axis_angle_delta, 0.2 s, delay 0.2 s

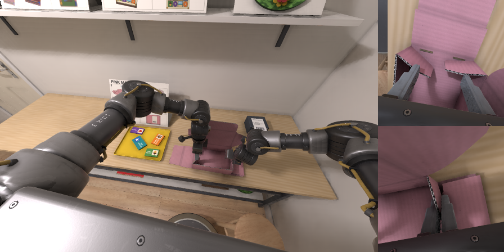R 521 -159 32, 43 6 -90, 5 -100 -4, 4. L 486 37 75, 0 -1 -100, 100 4 0, 69. Base. Head 11 49. Camera 125 15 700, 65 13 -75, 19 -98 0

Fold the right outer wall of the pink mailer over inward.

right position: 0.5 -0.6 0.3; rotation: -0.85 -0.39 -0.36 2.8; gripper: 0.0
left position: -0.2 0.3 -1.0; rotation: 0.76 -0.21 -0.62 0.9; gripper: 7.0
base: 0.0 0.0 0.0
